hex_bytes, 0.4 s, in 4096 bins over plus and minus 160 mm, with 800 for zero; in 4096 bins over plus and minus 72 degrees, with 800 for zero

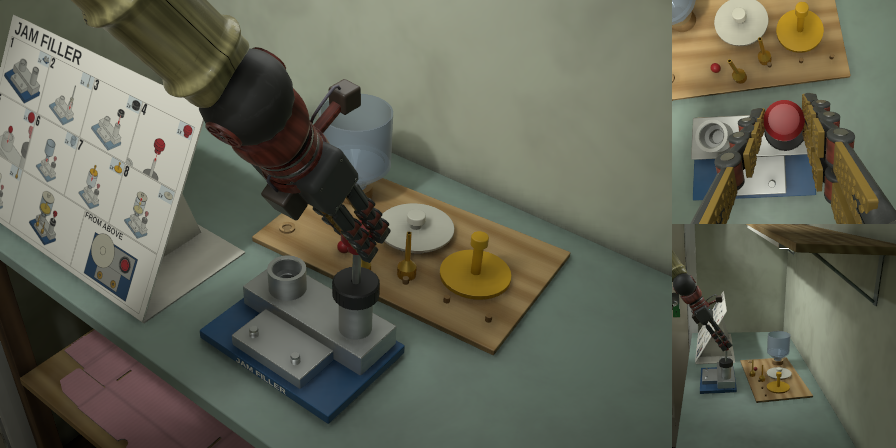R 19 602 760, 35 84 41, 76 0 -65, 35. Camera 810, 0 62 79, 100 0 0

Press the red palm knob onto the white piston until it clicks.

7C3800852800800800CDB
